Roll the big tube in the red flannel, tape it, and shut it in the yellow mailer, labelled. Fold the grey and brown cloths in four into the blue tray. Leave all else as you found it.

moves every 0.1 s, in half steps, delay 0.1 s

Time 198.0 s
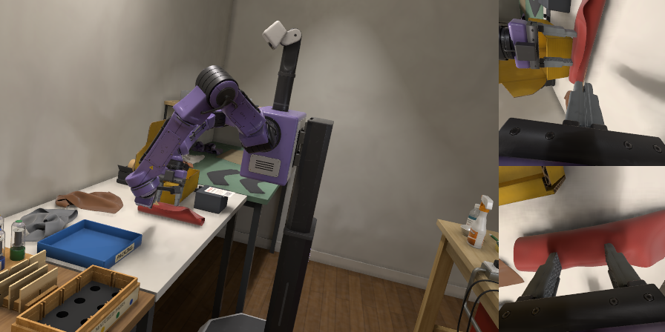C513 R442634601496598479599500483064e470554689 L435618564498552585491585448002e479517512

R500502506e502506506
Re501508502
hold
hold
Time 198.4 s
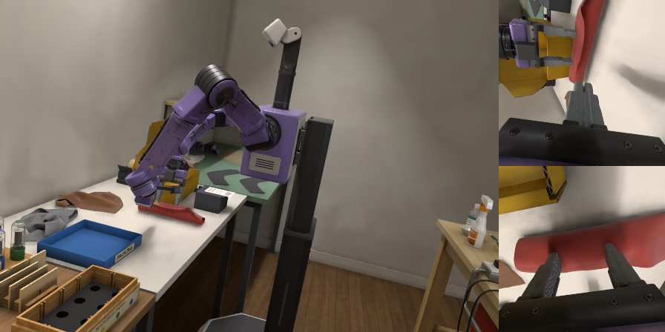C513 R442634602496598479599500483064e470554690 L435618564498552585491585448002e478516511

hold
hold
L500500508502500499500
L503502516504500501500
L506506527506500500500
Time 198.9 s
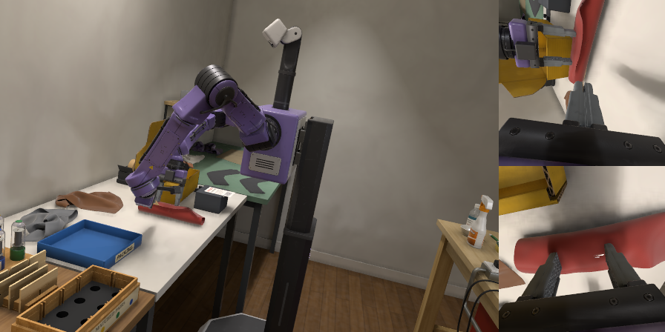C513 R442634602496598479599500483064e470554690 L435618564498552585491585448002e478517511

L507508538508500500500
L509508545510500497500
L510510549512500497500
L508510550512500497500
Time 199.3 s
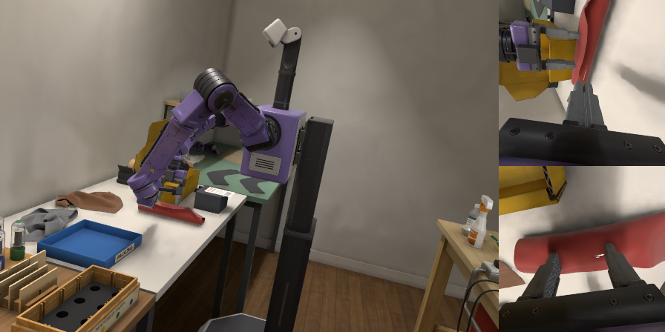C513 R442634602496598479599500483064e470554690 L436619569498549587491587451002e478519510

L510510547512500499500
L510510547512500499500
L510510547512500499500
L508512548512500499500
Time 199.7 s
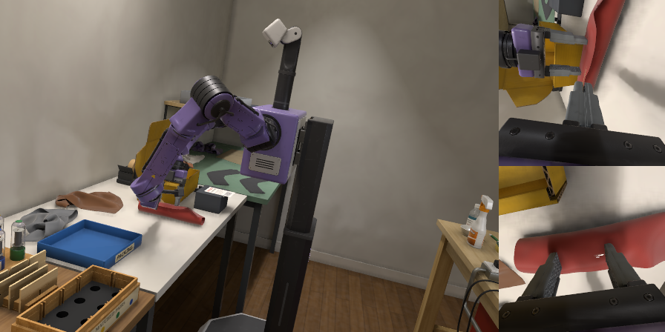C513 R442634602496598479599500483064e470554690 L438621577499543590492590457002e477524508

L507516546512498499500
L509518543512498499500
L508520541512500497500
L506518536512500497500
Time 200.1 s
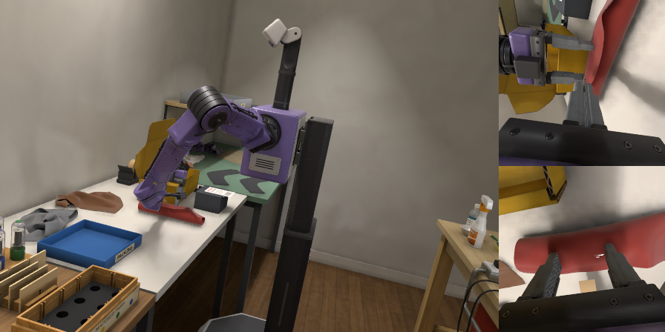C513 R442634602496598479599500483064e470554690 L439623584499537593493592463002e476531506

L505514530510500497500
L503510518
hold
hold
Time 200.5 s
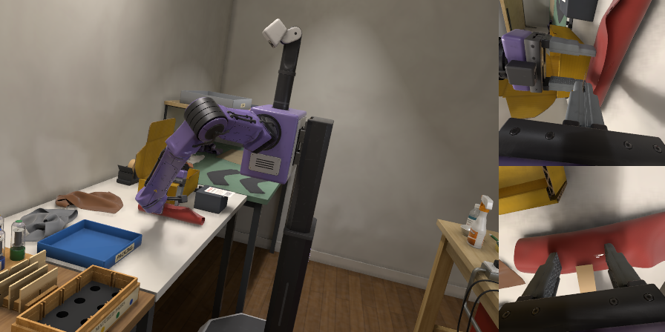C513 R442634602496598479599500483064e470554690 L440625589499532595495594468002e475538505

hold
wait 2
L500502500502500499500
L500504500
L500508500
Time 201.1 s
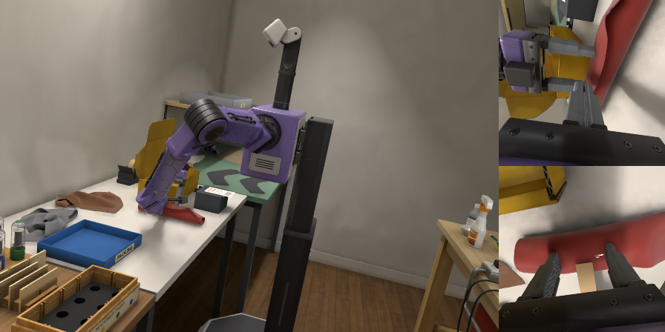C513 R442634602496598479599500483064e470554690 L440626589499532595495595468002e475539505

L500508500504500501500
L500510500
L500510500
L500508500504500499500
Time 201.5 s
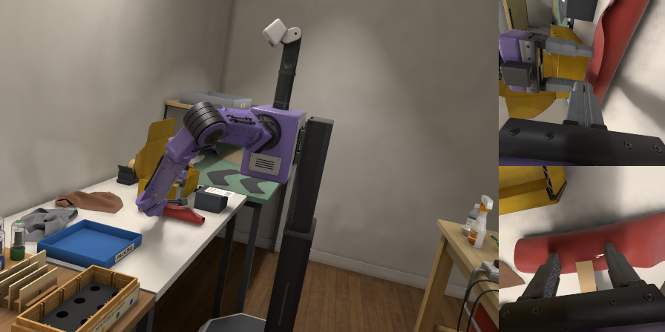C513 R442634602496598479599500483064e470554690 L440627589499530595494595470002e475541504

L500508500
hold
L500504500
hold
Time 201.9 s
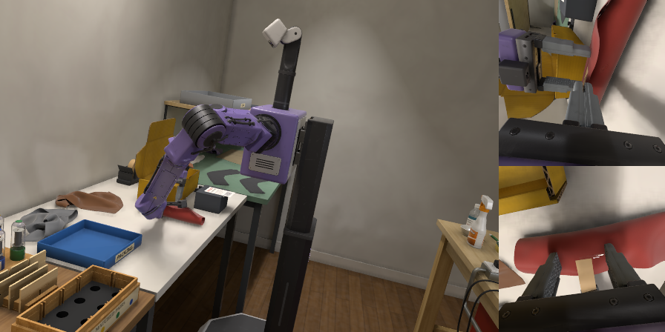C513 R442634602496598479599500483064e470554690 L440628589499529596495596471002e474542504

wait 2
R500498500502500499500
R502494499504500499500
R502488499506500498500
R502482499506500498494
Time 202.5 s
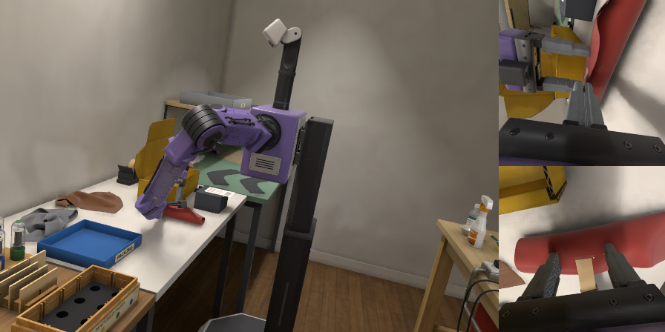C513 R442633602496598480599500483064e470554690 L440628589499529596495596471002e474543504

R499480498510500499500
R500480494514500498494
R500482492518500497494
R499486490518500497494
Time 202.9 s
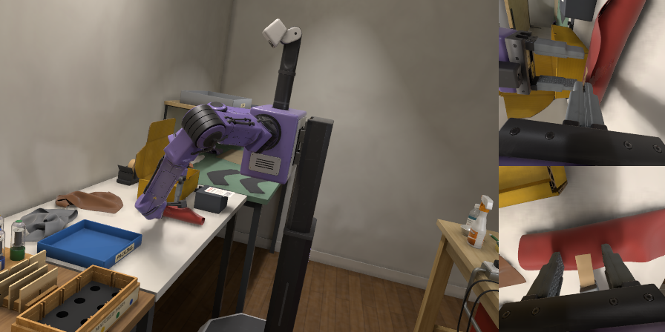C513 R443630602497599485599500483052e470551685 L440628589499529596495596471002e474543504

R499490488520500496494
R499496490520500496494
R500502492516500497494
R498506494512500499494
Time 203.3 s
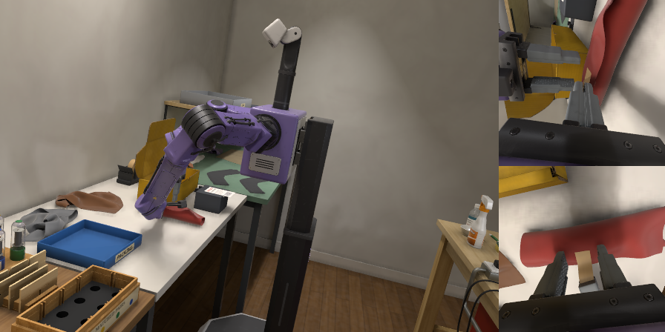C513 R442629600499600495598500483040e470549677 L440628589499529596495596471002e474543504

R498510494508500500494
R499510496504500499494
R499508498502500499494
R500504500500500500494
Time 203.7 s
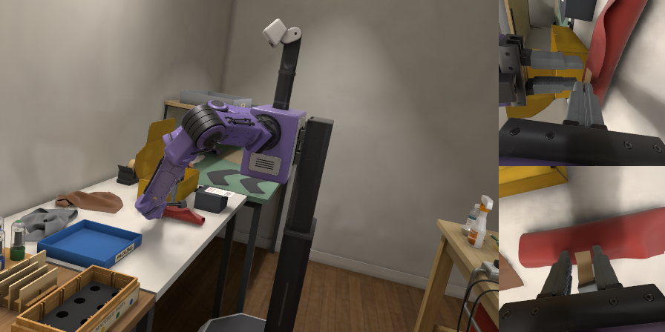C513 R442630599500600500599500483032e470549674 L440628589499529596495596471002e474543504

R500502500500500500494
R500500500500500500494
R500500500500500500494
R500500500500500500494
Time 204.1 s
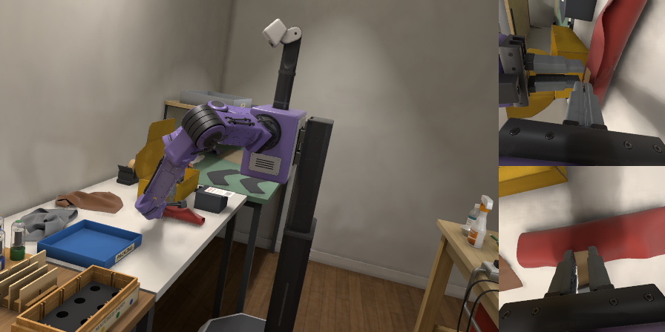C513 R442631599500600500599500483020e470550674 L440628589499529596495596471002e474543504

R500500500500500500494
R501500502500500500495
R501500502500500500497e499506504
R501500502500500500497
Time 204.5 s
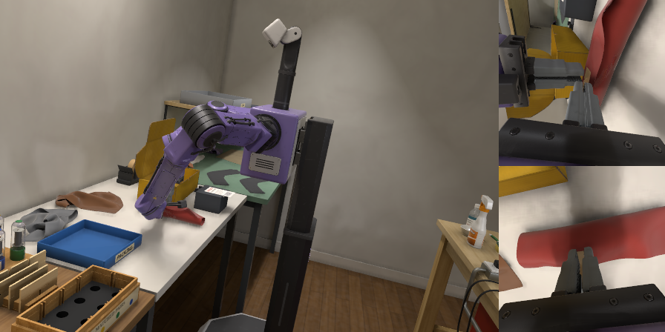C513 R442631599500600500599500483009e470550674 L440628589499529596495596471002e474543504

R500500500500500500497
hold
R501502498
R501506498
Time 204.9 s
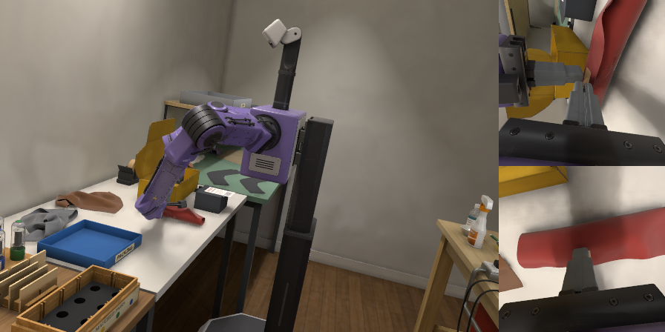C513 R442631599500600500599500483000e470551674 L440628589499529596495596471002e474543504

R501508498
R499508498
R499508498
R499508498
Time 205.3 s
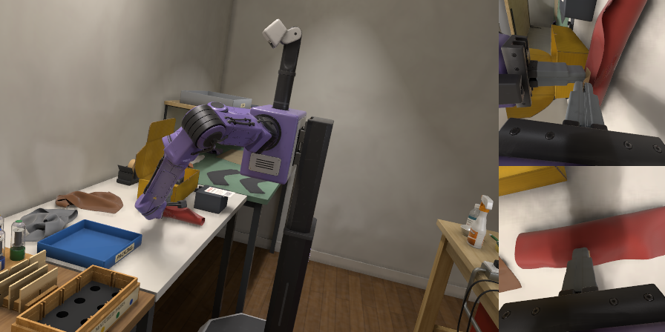C513 R442632599500600500599500483000e470551674 L440628589499529596495596471002e474543504

R499510498
R499508498
R499506498
R500504500
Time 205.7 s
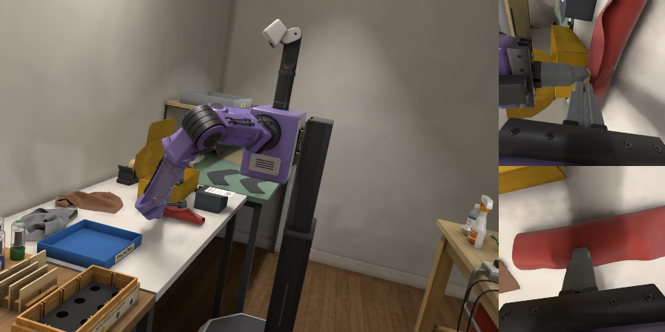C513 R442633599500600500599500483000e471552673 L440628589499529596495596471002e474543504

hold
hold
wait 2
L500500500500500500510
L500500500500500500506
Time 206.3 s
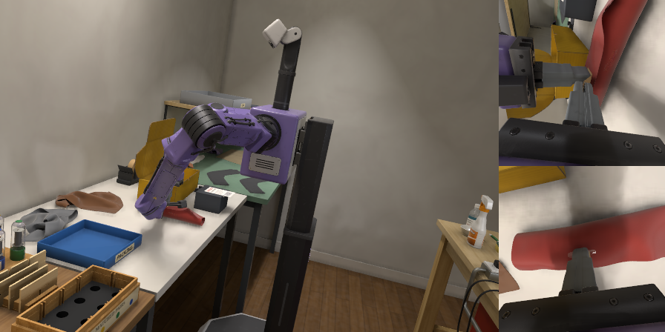C513 R442634598500600500599500483000e471552673 L440628589499529596495596471002e474543504

hold
hold
L500500500500500500509
hold
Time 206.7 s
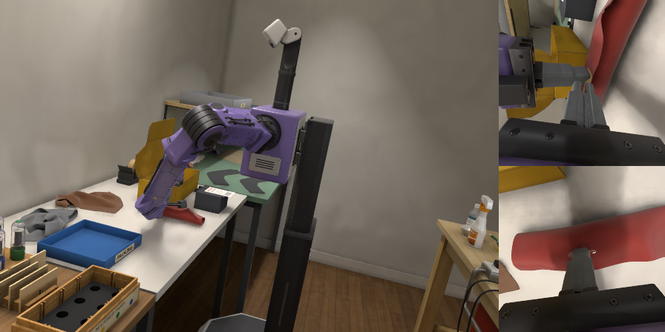C513 R442634598500600500599500483000e471552673 L440628589499529596495596471005e474543504

hold
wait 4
L499498496
L499496490
L501494481
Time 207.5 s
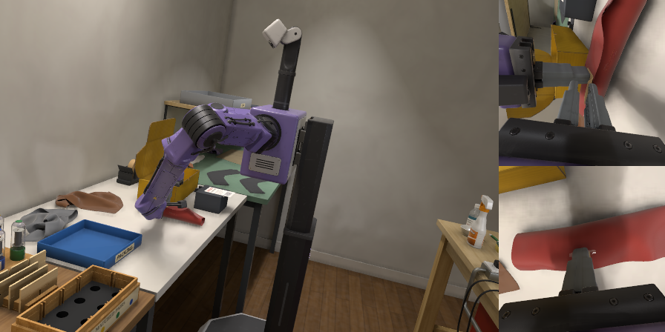C513 R442634599500600500599500483000e471552673 L440628589499529596495596471014e475542504

L501492475
L500490471
L499490469
L499488469
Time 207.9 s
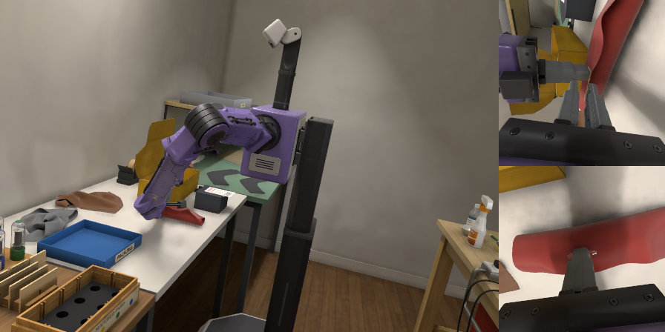C513 R442634598500600500599500483000e471552673 L440627585499529596495596471014e476541503

L501488468
L502486470
L502486470
L501488475
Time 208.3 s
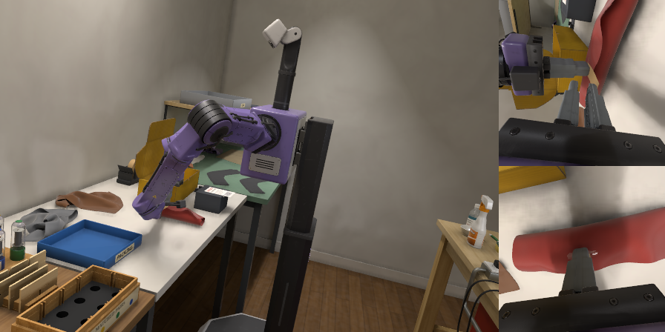C513 R442634599500600500599500483000e471552673 L440625580499529596495596471014e478538503

L501490481
L500494487
hold
hold
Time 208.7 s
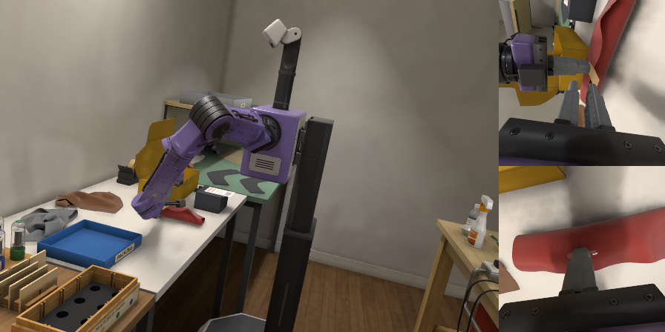C513 R442634599500600500599500483000e471552673 L440624577499529596495596471014e478536503

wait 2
R501502502
R502502506
R501504510
R503504516
R504504520
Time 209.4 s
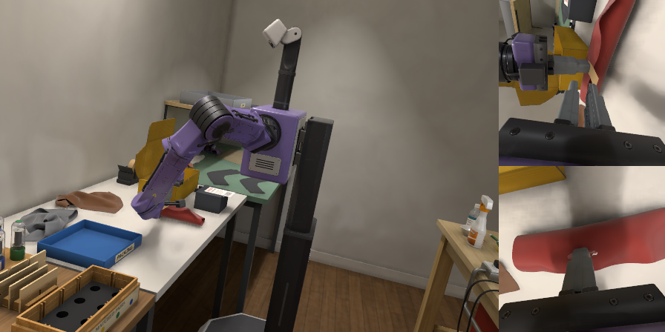C513 R442634599500600500599500483000e470552674 L440624577499529596495596471014e478536503

R504504522
R504504522
R493490492498500501500
hold
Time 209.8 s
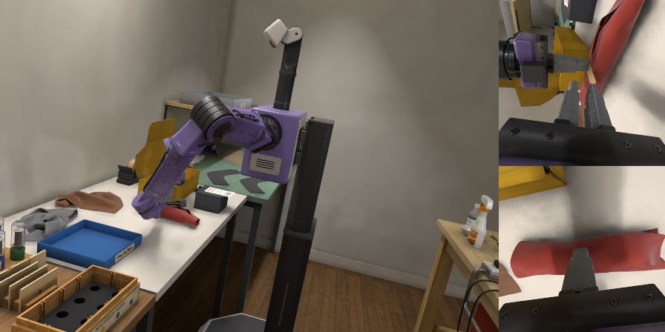C513 R443634601500600499599500483000e470552675 L440624577499529596495596471014e478536503

hold
hold
hold
hold
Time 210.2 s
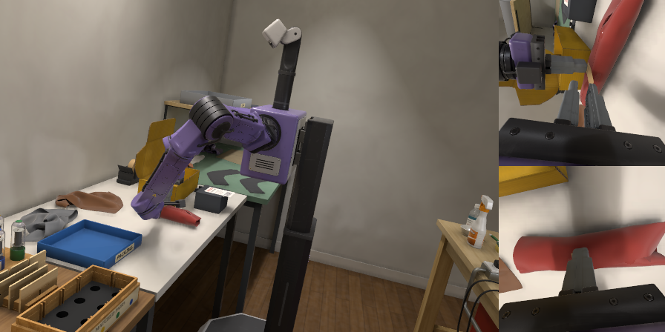C513 R442632600499600498599500483000e470551675 L440624577499529596495596471014e478536503

R501500504
R502500506
R503500512
R503502516502500499500
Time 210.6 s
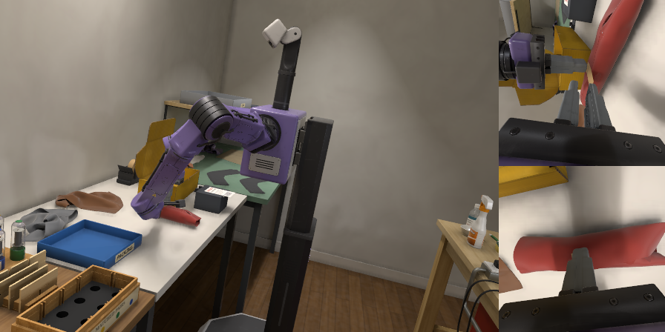C513 R442632600499600498599500483000e470551676 L440624577499529596495596471014e478536503

R503502518
R504502520
R506502519
R506502519
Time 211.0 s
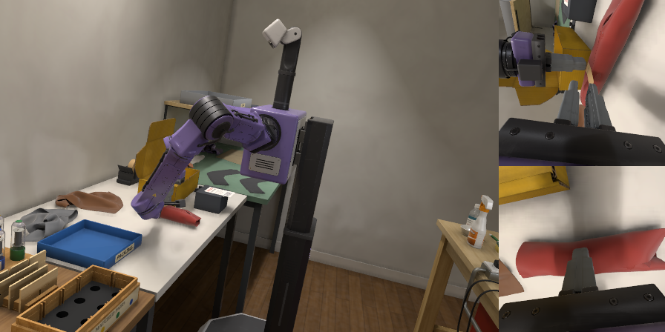C513 R442633602500600499599500483000e470550677 L440624577499529596495596471014e478536503

R504502520
R504502520
R503502518
R505502517e499500517
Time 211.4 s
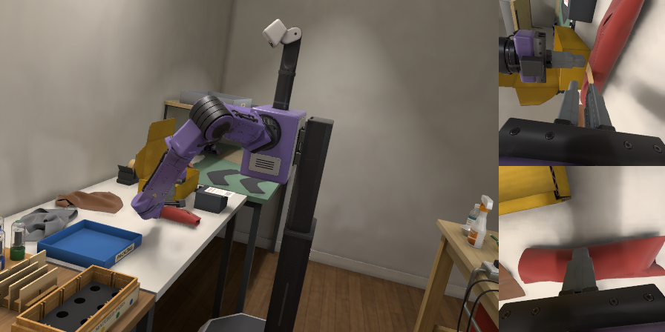C513 R443633605500600499599500483000e470549680 L440624577499529596495596471014e478536503

R505502517e499504517
R506502519502500499500
R504502520
R504502520
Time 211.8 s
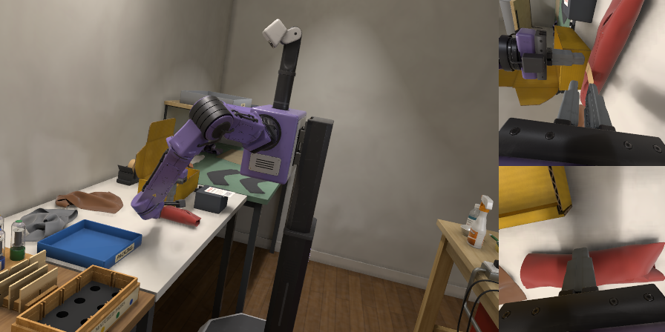C513 R444633608500600499599500483000e470549683 L440624577499529596495596471014e478536503

R504502520
R506502519
R504502520
R504502520
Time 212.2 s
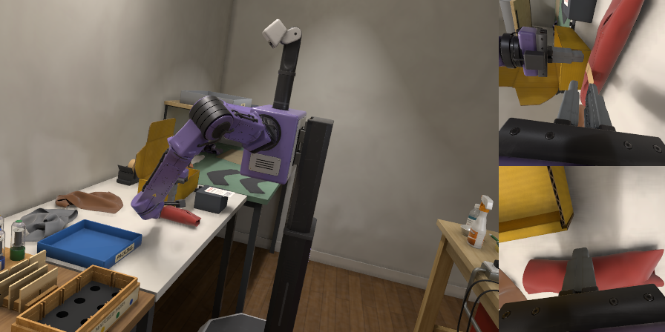C513 R444634611500600500599500483000e470548685 L440624577499529596495596471014e478536503

R504504520
R503504518
R503504516
R501502512
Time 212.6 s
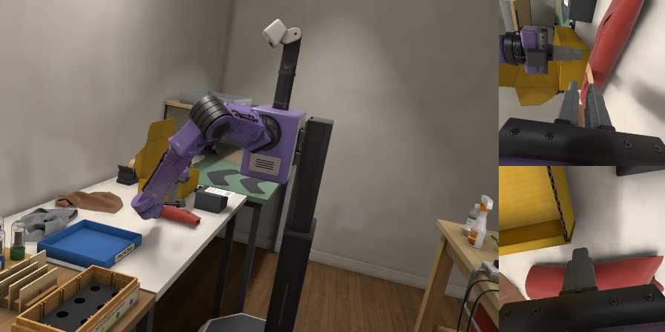C513 R445634614500600500599500483000e470548688 L440624577499529596495596471014e478536503

hold
R501500504
hold
hold
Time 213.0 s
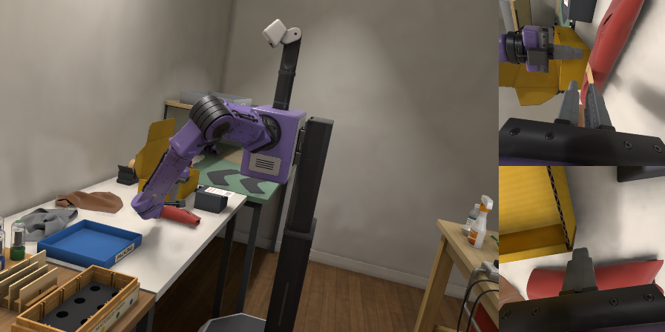C513 R445635615500600500599500483000e470548689 L440624577499529596495596471014e478536503

hold
R501492502499502498509
R501484502499502498524
R499474498e501490502
R498470494500500500517e500492500
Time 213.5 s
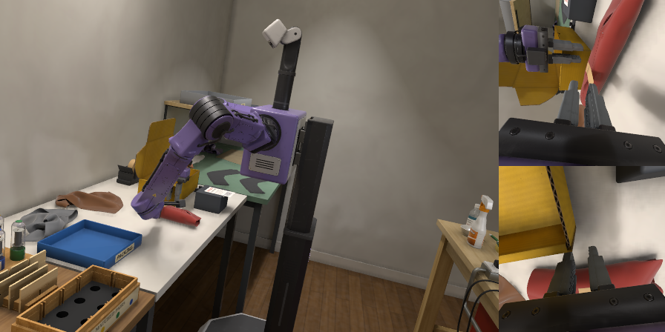C513 R445633616500600500598500482023e470547690 L440624577499529596495596471014e478536503

R497470484
R496474474500498500517
R496478464500500500500
R493482462500500500508
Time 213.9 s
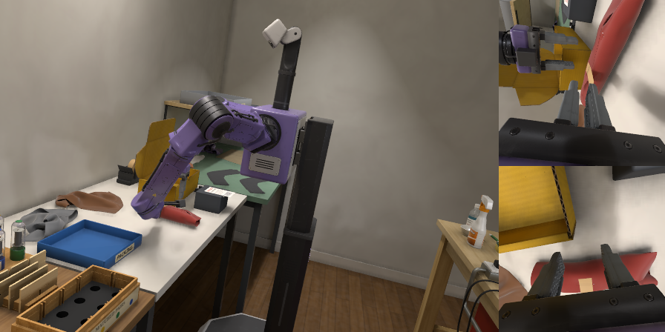C513 R445629613500600500598500482057e470545688 L440624577499529596495596471014e478536503

R494486464
R494488473
R497492482
hold
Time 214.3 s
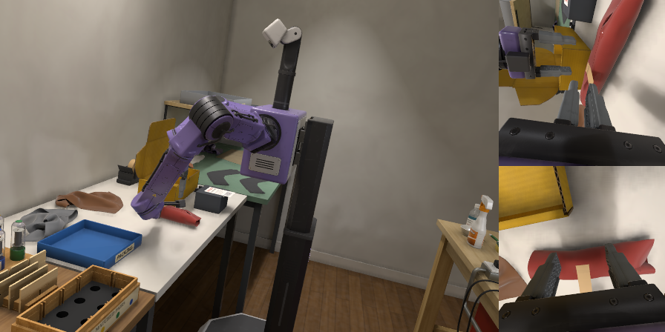C513 R444627608501600500598499482065e470545684 L440624577499529596495596471014e478536503

hold
hold
hold
L499502502
L497506505500502500500
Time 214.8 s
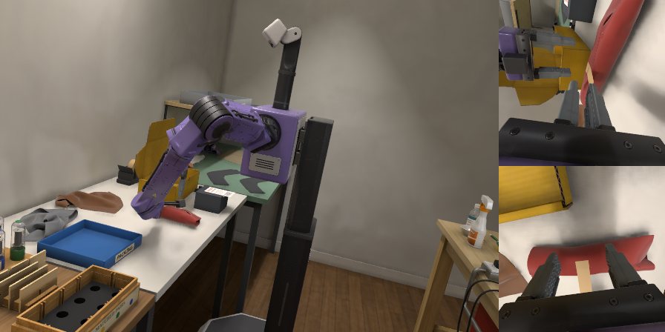C513 R444626607500600500598500482065e470545683 L440624577499529596495596471014e478536503

L492514509499504498500
L491518511499506498503
L487522514499506498500
L488522516499506498500
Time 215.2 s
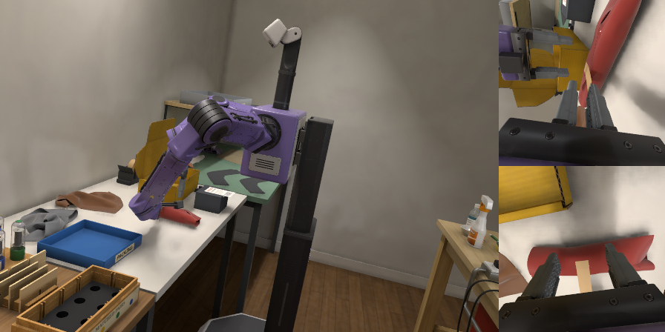C513 R444626607500600500598500482065e470545683 L439626578502529596495596471017e478538503

L488522516499506498500
L491520517499506498500
L494518521
L499514525
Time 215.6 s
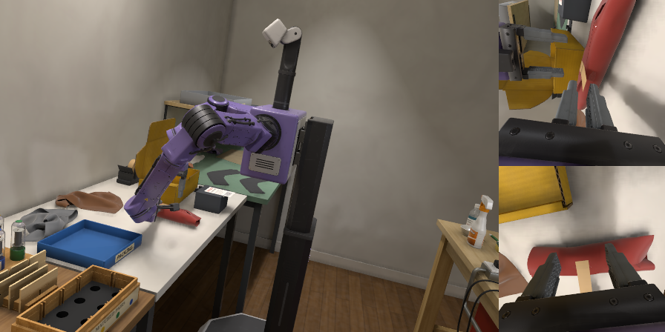C513 R444626607500600500598500482065e470545683 L437629581505529596495596472017e474542504

L502512527498502501500
L504508528
L505506524
L504506520
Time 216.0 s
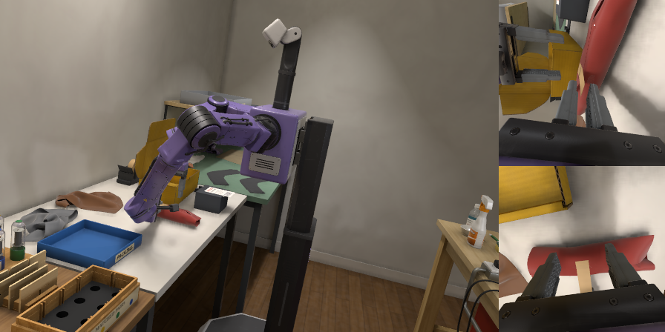C513 R444626607500600500598500482065e470545683 L437631585506529595495596471017e471544506

L504504513
hold
L501500504
hold
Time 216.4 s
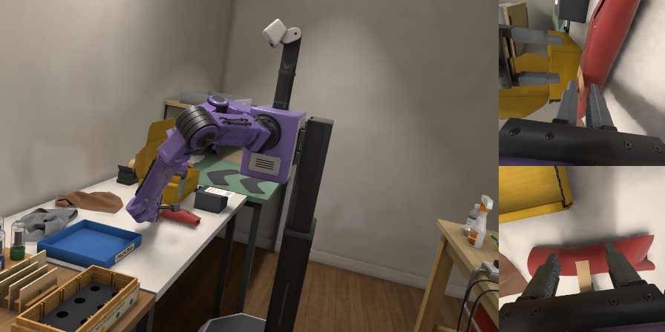C513 R444626607500600500598500482065e470545683 L438631587506529595495596471017e470544507

hold
L500500500500500500494
hold
L500500500500500500496
L500500500500500500496
